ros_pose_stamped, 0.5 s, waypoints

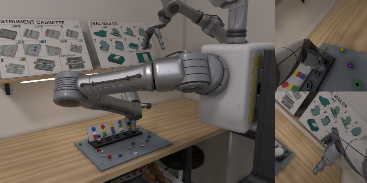R 545 -139 452, 0 0 -100, 100 0 0, 104, tips 9 -10 133, 25 112 135, 7 113 135, -11 113 131. L 534 42 39, 5 -4 -100, -75 66 -6, 0, tips 18 -43 122, 19 -60 124, 7 -48 68, -11 -47 60. Base. Camera -249 820 497, 67 -70 -23, -73 -69 -2
right_pose: {position: {x: 0.5448, y: -0.1394, z: 0.4516}, orientation: {x: -0.707, y: -0.707, z: 0.001, w: 0.001}}
right_gripper: {position: 0.1037}
right_thumb: {thumb_x: 0.0088, thumb_y: -0.0100, thumb_z: 0.1331}
right_index: {index_x: 0.0249, index_y: 0.1122, index_z: 0.1349}
right_middle: {middle_x: 0.0065, middle_y: 0.1127, middle_z: 0.1353}
right_ring: {ring_x: -0.0114, ring_y: 0.1131, ring_z: 0.1313}
left_pose: {position: {x: 0.5339, y: 0.0416, z: 0.0391}, orientation: {x: -0.414, y: 0.910, z: -0.028, w: 0.012}}
left_gripper: {position: 0.0000}
left_thumb: {thumb_x: 0.0184, thumb_y: -0.0425, thumb_z: 0.1220}
left_index: {index_x: 0.0191, index_y: -0.0597, index_z: 0.1236}
left_middle: {middle_x: 0.0069, middle_y: -0.0479, middle_z: 0.0679}
left_ring: {ring_x: -0.0115, ring_y: -0.0469, ring_z: 0.0602}
base: {forward: 0.0000, left: 0.0000, turn_left: 0.000}

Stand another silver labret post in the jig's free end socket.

right_pose: {position: {x: 0.5447, y: -0.1396, z: 0.4516}, orientation: {x: -0.707, y: -0.707, z: 0.002, w: 0.000}}
right_thumb: {thumb_x: 0.0088, thumb_y: -0.0099, thumb_z: 0.1331}
left_pose: {position: {x: 0.5340, y: 0.0410, z: 0.0323}, orientation: {x: -0.414, y: 0.910, z: -0.028, w: 0.012}}
left_thumb: {thumb_x: 0.0184, thumb_y: -0.0505, thumb_z: 0.1190}
left_index: {index_x: 0.0203, index_y: -0.0526, index_z: 0.1201}
left_middle: {middle_x: 0.0069, middle_y: -0.0479, middle_z: 0.0678}
left_ring: {ring_x: -0.0116, ring_y: -0.0470, ring_z: 0.0602}
